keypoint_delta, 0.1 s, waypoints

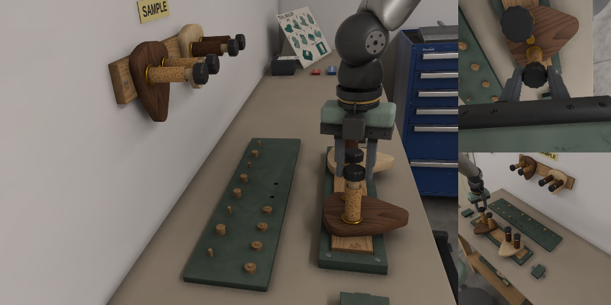R 189 331 593, 0 100 0, 90 0 -43, 37. Base. Camera 482, -4 42 91, 100 9 0

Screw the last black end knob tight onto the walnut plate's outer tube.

R500500499511500500489500501 B500500500
